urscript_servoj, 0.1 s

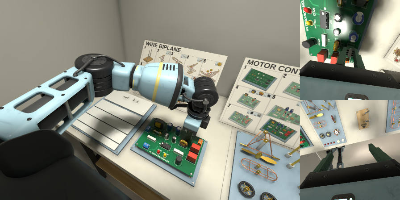R joints 11 128 28 104 128 -90 28, 413 -384 324, 0 0 -100, 0 -100 0, 110. L joints 112 21 -97 89 -92 82 -22, 520 74 40, 0 0 -100, 100 1 0, 21. Torso joints 432. Base. Head 31 41. Camera 172 44 491, 64 39 -66, 52 -85 0
servoj([0.1914, 2.2310, 0.4803, 1.8151, 2.2372, -1.5768, 0.4841]) # right
rq_move(0) # right
servoj([1.9525, 0.3677, -1.7006, 1.5468, -1.6026, 1.4282, -0.3758]) # left
rq_move(206) # left
set_torso([0.432])
set_base([0.000, 0.000, 0.0000])
set_head([0.5480, 0.7201])

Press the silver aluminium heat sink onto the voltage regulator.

servoj([0.1897, 2.2318, 0.4805, 1.8136, 2.2374, -1.5763, 0.4832]) # right
servoj([1.9441, 0.3660, -1.7045, 1.5416, -1.6090, 1.4205, -0.3781]) # left
rq_move(232) # left
